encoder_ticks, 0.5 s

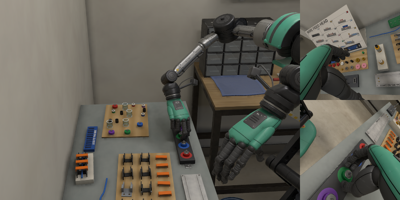R joints 63 84 -84 97 -55 57 90, 377 -356 34, 0 0 -100, 12 99 0, 29, tips 15 25 125, 24 69 126, 6 69 126, -10 41 60, -22 40 55. L joints 66 34 -32 101 42 -103 34, 564 191 322, 0 0 -100, -100 0 0, 96, tips 15 12 123, 21 -106 124, 4 -106 125, -13 -107 122, -28 -104 102. Torso joints 283. Base. Camera 1029 693 827, -39 -79 -47, -90 44 0
2760,3004,1090,3156,1419,2694,3075,29,15,25,125,24,69,126,6,69,126,-10,41,60,-22,40,55,2803,2433,1682,3199,2526,876,2433,96,15,12,123,21,-106,124,4,-106,125,-13,-107,122,-28,-104,102,283,0,0,2048

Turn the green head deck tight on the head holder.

2898,2789,1004,3000,1268,3108,2583,29,15,24,125,23,69,126,6,70,126,-10,41,66,-21,39,59,2805,2433,1683,3199,2526,874,2433,96,15,12,123,21,-106,124,4,-106,125,-13,-107,122,-28,-104,102,282,0,0,2048
